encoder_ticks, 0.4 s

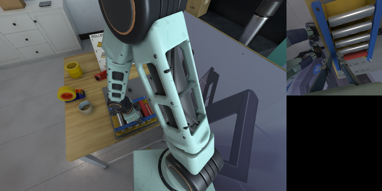R joints -36 28 8 137 -44 31 -25, 296 136 90, 11 -30 -95, 94 33 0, 19. Torso joints 327. Camera -6 131 735, 59 -3 -80, -6 -100 0
1640,2369,2137,3606,1546,2397,1762,19,327

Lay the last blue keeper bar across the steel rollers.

1629,2389,2125,3604,1527,2381,1783,11,327
